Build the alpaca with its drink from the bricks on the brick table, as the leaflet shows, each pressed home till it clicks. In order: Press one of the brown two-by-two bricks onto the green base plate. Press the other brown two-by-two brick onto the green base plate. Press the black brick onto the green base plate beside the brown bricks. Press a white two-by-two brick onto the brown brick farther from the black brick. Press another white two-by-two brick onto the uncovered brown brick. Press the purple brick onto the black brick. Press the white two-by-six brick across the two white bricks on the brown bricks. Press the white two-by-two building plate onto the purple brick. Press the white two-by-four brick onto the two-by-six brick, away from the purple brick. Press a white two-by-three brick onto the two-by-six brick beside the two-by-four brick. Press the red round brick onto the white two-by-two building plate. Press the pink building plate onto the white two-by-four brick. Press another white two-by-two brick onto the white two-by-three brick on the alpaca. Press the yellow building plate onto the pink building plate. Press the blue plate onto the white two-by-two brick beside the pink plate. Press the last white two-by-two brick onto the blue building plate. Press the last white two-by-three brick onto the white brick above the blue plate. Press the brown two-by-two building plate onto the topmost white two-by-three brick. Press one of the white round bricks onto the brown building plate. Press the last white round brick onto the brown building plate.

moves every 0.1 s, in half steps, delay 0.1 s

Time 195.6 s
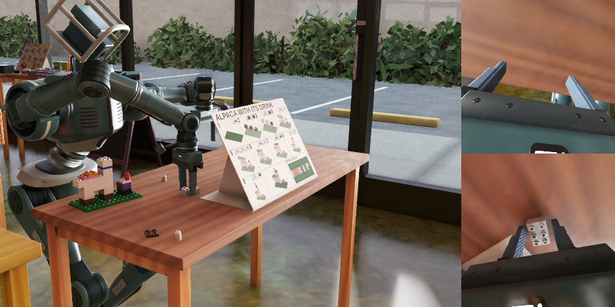C514 R468622622500600500443500582047e411532587 L477603710500600500443500418110e459567781

R500500500500500500460
R500500500500500500463
hold
hold
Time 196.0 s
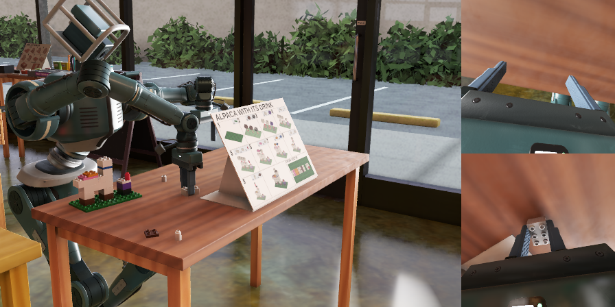C514 R468622622501600500443501582031e411531587 L477603710500600500443500418110e459567781

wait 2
R500488500
R498472500
R490450499500498500500
R479430494500496502500
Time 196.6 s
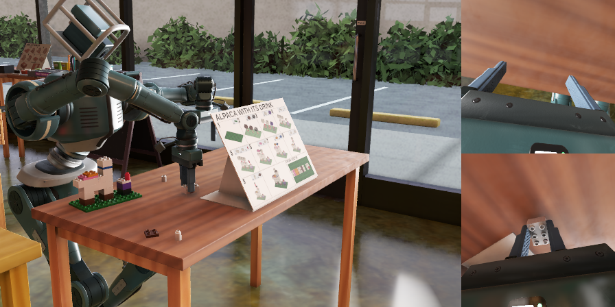C514 R467619622501600500443501582030e410530586 L477603710500600500443500418110e459567781

R457420489500494502500
R437422485500494500500
R424430482502492500500
R416438481502490502500
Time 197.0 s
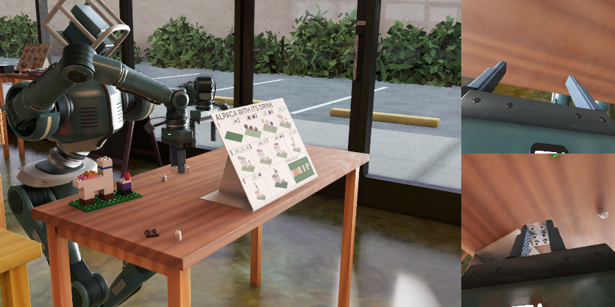C514 R459603620501600499440501580030e400519581 L477603710500600500443500418110e459567781

R410448478500490504500e419460467
R408452478500492502500
R404456475502492502500
R402460475502490502500
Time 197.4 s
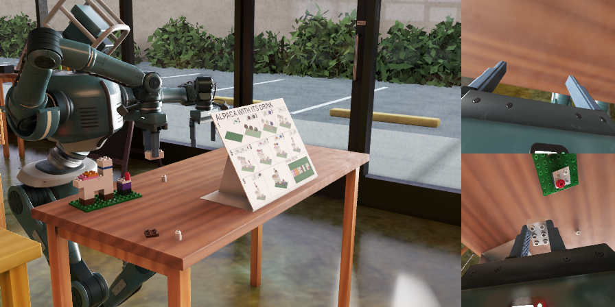C514 R439590615501600500434501575030e382511573 L477603710500600500443500418110e459567781

R402464475500492502500
R404470477500494502500
R420490481500494502500e420508479
R441510486500496502500
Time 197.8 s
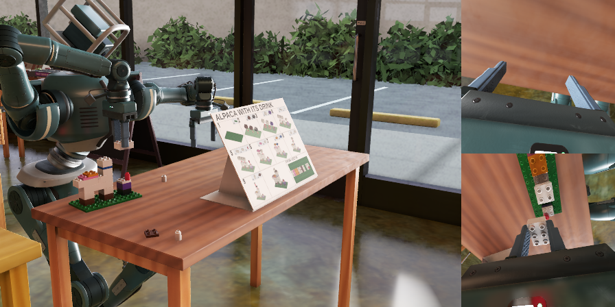C514 R418582609501600500430500571030e360510564 L477603710500600500443500418110e459567781

R469518493
R490520497
hold
R500504500
